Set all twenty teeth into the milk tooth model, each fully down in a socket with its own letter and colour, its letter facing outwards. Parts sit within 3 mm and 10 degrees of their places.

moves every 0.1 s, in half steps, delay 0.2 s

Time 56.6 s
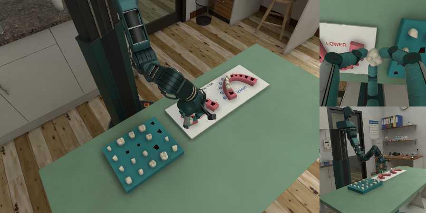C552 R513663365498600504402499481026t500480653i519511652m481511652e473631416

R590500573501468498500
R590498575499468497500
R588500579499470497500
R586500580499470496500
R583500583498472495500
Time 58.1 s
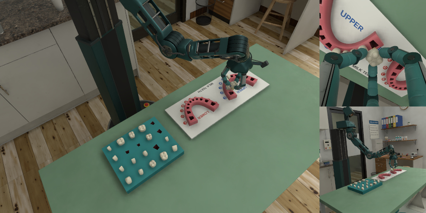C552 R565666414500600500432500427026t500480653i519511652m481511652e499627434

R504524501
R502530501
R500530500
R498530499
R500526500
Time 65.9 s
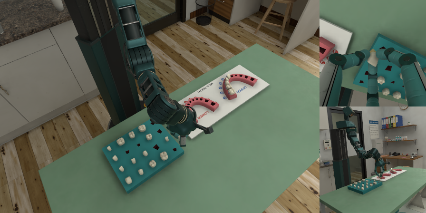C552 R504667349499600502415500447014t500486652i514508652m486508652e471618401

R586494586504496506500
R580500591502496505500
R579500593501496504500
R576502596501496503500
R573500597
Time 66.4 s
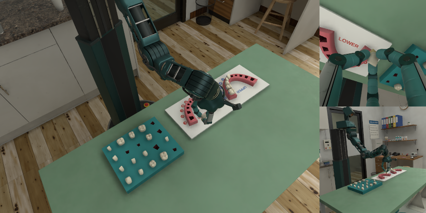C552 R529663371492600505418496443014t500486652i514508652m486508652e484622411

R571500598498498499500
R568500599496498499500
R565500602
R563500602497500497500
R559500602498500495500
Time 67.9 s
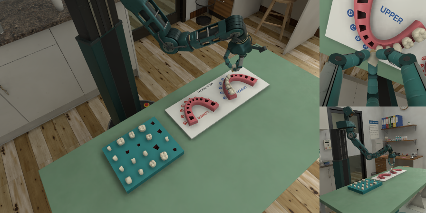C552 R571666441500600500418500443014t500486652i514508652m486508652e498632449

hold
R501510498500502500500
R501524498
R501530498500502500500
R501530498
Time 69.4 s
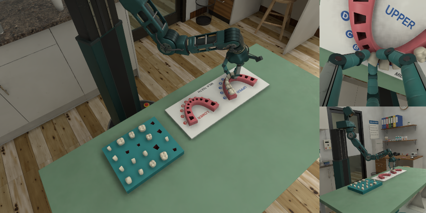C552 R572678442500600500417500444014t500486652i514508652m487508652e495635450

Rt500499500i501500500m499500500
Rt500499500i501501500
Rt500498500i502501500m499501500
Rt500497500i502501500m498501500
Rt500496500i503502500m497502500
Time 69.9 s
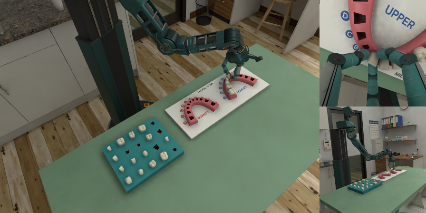C552 R572678442500600500417500444016t500485652i515508652m485509652e495635450

Rt500496500i504502500
Rm498501500
Rt500497501i503502501
Rt500494501m496502500
R500492500t500493501
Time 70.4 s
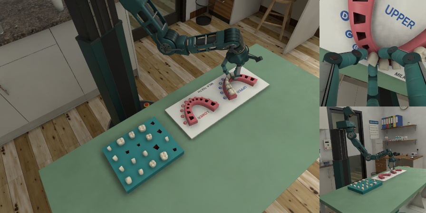C552 R572679442500600500417500444024t500480652i519511652m483510652e495635450

R500482500t500493501
R502472501t500499500m500500501
R501466498t500502500m500500501
R495464490500502500500
R487466476501504498500t500503500i498499500m502499500
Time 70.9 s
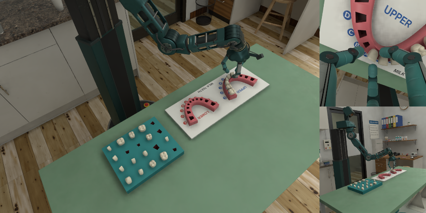C552 R572674442500600500417500444032t500474653i520511653m479512652e496634450

R475468452502510501500t500502499i498499499m503498499
R462474429503516503500t500505498i493496497m507496497
R447484411503522503500t500501500i499499500m501499500
R432494401504526506500t500503499i496498499m503498499
R424498400504528508500t500505499i494497498m505497498
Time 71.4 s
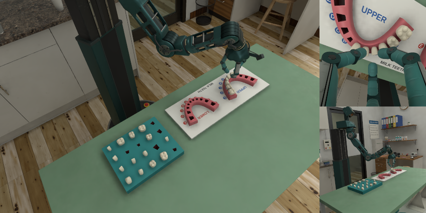C552 R565666430500600502412501452022t500479651i516509651m484509651e495634445

R421500401502528507500t500499501i501500501m499500501
R418502404500528506500t500501500i499499500m502499500
R415500405501530504500t500498501i505503502m496502502
R413500407501532504500
R410500408501534504500
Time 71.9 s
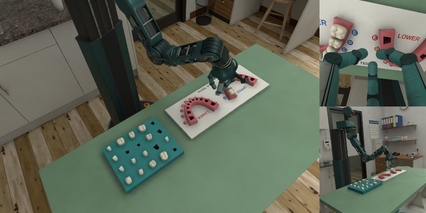C552 R545666404496600505403497476018t500481652i514508651m486508651e485636436

R408500409499534504500
R404500412499534502500
R401500415499536502500
R400500417499536502500
R398500418497536501500
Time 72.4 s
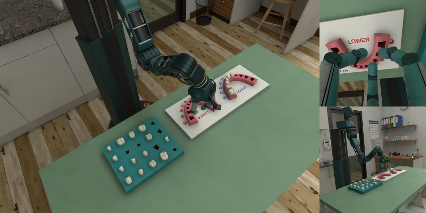C552 R523666382496600507400496504023t500480652i517510652m483510652e474637427

R396500422497538501500
R394500428497538501500
R392500429496538501500
R389500432496536501500
R387500437496536501500
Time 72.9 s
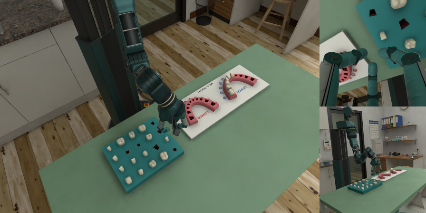C552 R493666359498600507409496540024t500480652i517510652m483510652e463636420

R387500442495536502500
R386500446495536502500
R384498451494534500500
R385500458494534500500
R400504466496530501500
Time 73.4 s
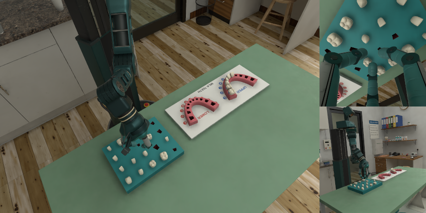C552 R462666343500600504427497568024t500480652i517510652m483510652e451634414

R420510475496524501500
R449512483497516503500
R472514490499510504500
R487508495
hold
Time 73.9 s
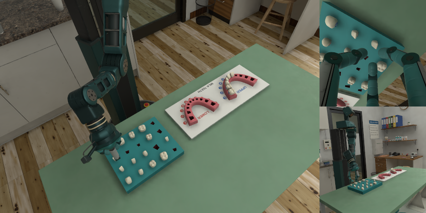C552 R441668336500600501443500582024t500480652i517510652m483510652e441631412

R500500500498500499500
hold
hold
R502514501500502500500
R501528503500506500500
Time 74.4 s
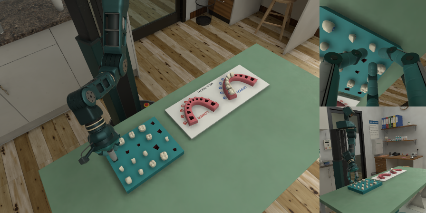C552 R440669335500600500444500583024t500480652i517510652m483510652e441631412

R501538503
R500538500
R500536500
R499530502
R499522502
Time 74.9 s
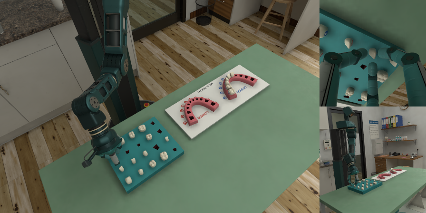C552 R440677335500600500447500585024t500480652i517510652m483510652e441633414

R500512500t500502500i498499500m502499500
R500504500t500504500i496498500m504498500
R500504500t500504500
Rt500504500i496498500m504498500
Rt500504500i496498500m504498500
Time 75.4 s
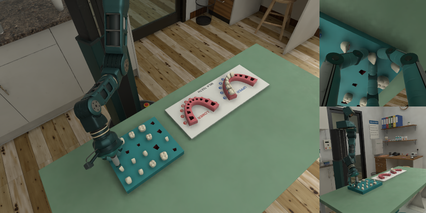C552 R440680336500600500447500585020t500482652i516509652m484509652e441633415

Rt500499500i496498500m504498500
Rt500502499i498499499m502499499
Rt500505497i494497496m506496496
R500504500t500508496i493496495m508495495
R500496500t500506497i493496496
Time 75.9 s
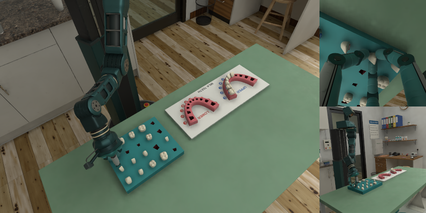C552 R440680336500600500447500585014t500485652i513507652m487508653e441633415

R500486500m507496497
R500472500
R503462499502498501500
R512456496504488501500
R529454491506476502500
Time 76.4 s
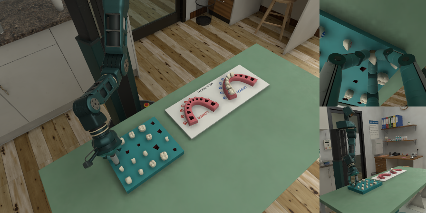C552 R440678335500600500447500585012t500486652i512507651m488507652e441633415

R555456488508454507500
R581460487510432514500
R603462486510414519500
R617464487508402520500
R627468491505396517500
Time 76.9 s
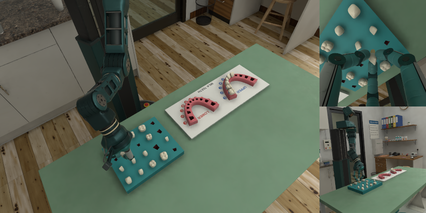C552 R453666333491599505418490557012t500486652i512507651m488507652e445626405

R631474497503396514500
R630484505505396510500
R631494514505396508500
R630498522503398503500
R633500527500400500500
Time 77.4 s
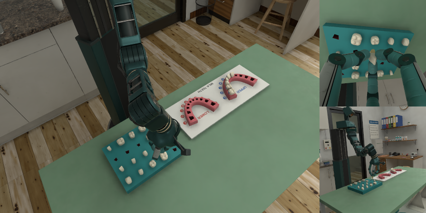C552 R487659332477597493409476467012t500486652i512507651m488507652e465611394

R631500533498398499500
R631500539496398499500
R628498546495398496500
R625498554495396496500
R619500565496394499500i494495497m507495496
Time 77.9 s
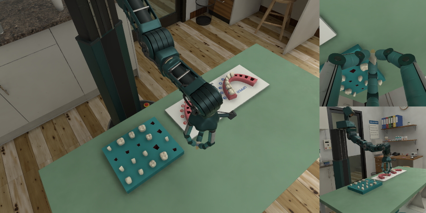C552 R518659339489597477464474410012t500486652i512507651m488507652e487598394

R615500576496392499500
R609498586498390499500
R601500592497390501500i494495497m506495496
R593498600498392506500i494495497m506495496
R586500608497392508500i494495497m506495496
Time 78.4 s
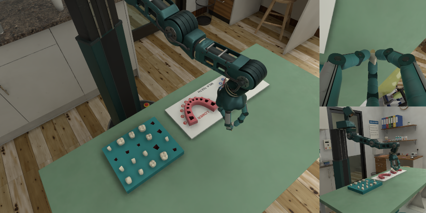C552 R553659359518596477561471427012t500486652i512507652m488507652e505591405

R578498613499394508500i494495497m506495497
R566502618498398512500i494495497m506495497
R558498621495400513500i494495497m506495497
R548502626495404513500i494495496m506495496
R538502629495408515500i494495496m506495496
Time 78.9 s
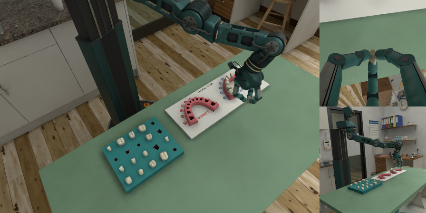C552 R572659386523597495597477501012t500486652i512507652m488507652e519592422

R527502631494414517500i494495496m506495496
R510508636495420519500i495495497m506495497
R492518633496426522500i495495497m506495497
R482524615495438519500i495495497m506495497
R482526591496452511500i495495497m506495497
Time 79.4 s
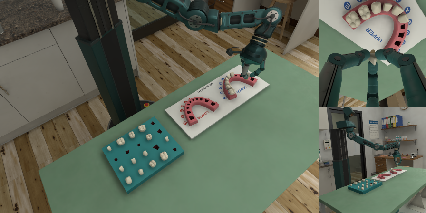C552 R580660424506600504562493578012t500486652i512507651m488507652e523604446

R488524562495470502500i495495497m506495496
R495518537496484494500i495495497m506495496
R499510515i495495497m506495496
R501504504501498498500i495494497m506495497
Ri495494497m506495497
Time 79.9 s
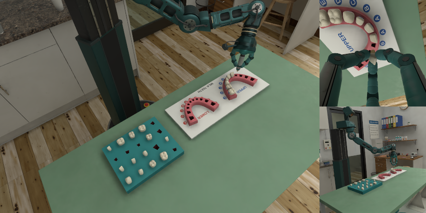C552 R577666442500600500534500594012t500486652i512507652m488507651e518615461

Ri495494497m506495497
R500502500i495494497m506495497
R498512499500502500500i495494497m506495497
R498524499i495494497m506495497
R500530500500502500500i495494497m506495497
R500530500i495494497m506495497
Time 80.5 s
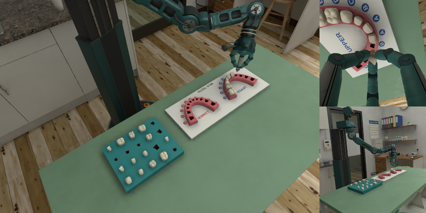C552 R577667443500600500534500594012t500486652i512507652m488507652e517616461

R500528500i495494497m506495497
R500528500i495494497m506495497
R500524500i495494497m506495496
R500520500i495494497m506495496
R500516500t500504499i497496498m503496498
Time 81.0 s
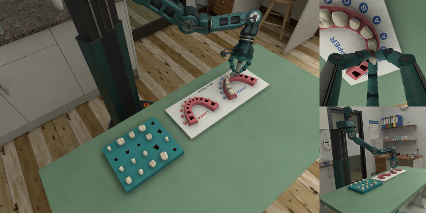C552 R577676443500600500535500594012t500486652i512507652m488507652e517616461

R500510500i497496498m503496498
Ri497496498m503496498
Ri496495498m504496498
Ri496495498m504496498
Ri495495497m505495497
Ri496496498m504496498
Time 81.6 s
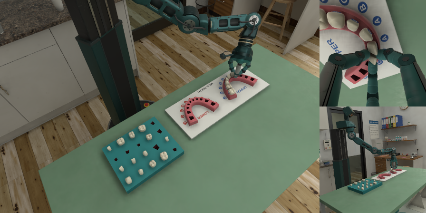C552 R577678443500600500535500594012t500486652i512507652m488507652e517616461

Rt500501499i499499499m501499499
Rt500499500i501500500m499500500
Rt500498500i501501500m499501500
Rt500498500i502501500m498501500
Rt500497500i503501500m498501500
R500502500t500497500i503502500m497502500
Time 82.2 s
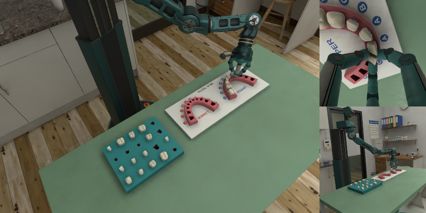C552 R577678443500600500535500594015t500484652i513508652m486508652e517616461

R500502500t500497500
R500500500t500495501i504503501m496503501
R500494500t500494501i506503501m494503501
R500484500t500494501i506503501m494503501
R500472500t500498500i502501500m498501500
